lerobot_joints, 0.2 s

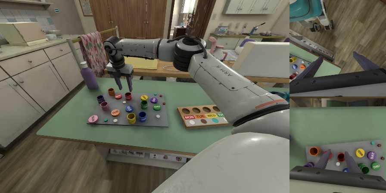R joints 102 20 -104 58 -86 87 85, 630 -202 1011, 13 -14 -98, -74 -67 0, 59. L joints 130 55 -96 104 120 -110 54, 380 269 1183, 0 0 -100, 0 100 0, 128. Torso joints 384. Head -32 40. Camera 142 -44 1363, 65 -40 -64, -52 -85 0
{"right_j1.pos": 102.4, "right_j2.pos": 19.7, "right_j3.pos": -103.6, "right_j4.pos": 57.7, "right_j5.pos": -86.4, "right_j6.pos": 87.2, "right_j7.pos": 84.7, "right_grip.pos": 46, "left_j1.pos": 129.7, "left_j2.pos": 55.0, "left_j3.pos": -95.7, "left_j4.pos": 104.4, "left_j5.pos": 119.7, "left_j6.pos": -109.8, "left_j7.pos": 53.6, "left_grip.pos": 100, "t1.pos": 384.2, "pan.pos": -31.5, "tilt.pos": 40.0}

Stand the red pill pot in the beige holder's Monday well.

{"right_j1.pos": 103.6, "right_j2.pos": 22.6, "right_j3.pos": -104.4, "right_j4.pos": 64.6, "right_j5.pos": -86.1, "right_j6.pos": 86.9, "right_j7.pos": 88.5, "right_grip.pos": 46, "left_j1.pos": 129.8, "left_j2.pos": 54.9, "left_j3.pos": -95.6, "left_j4.pos": 104.4, "left_j5.pos": 119.8, "left_j6.pos": -109.9, "left_j7.pos": 53.7, "left_grip.pos": 100, "t1.pos": 383.6, "pan.pos": -31.4, "tilt.pos": 40.1}
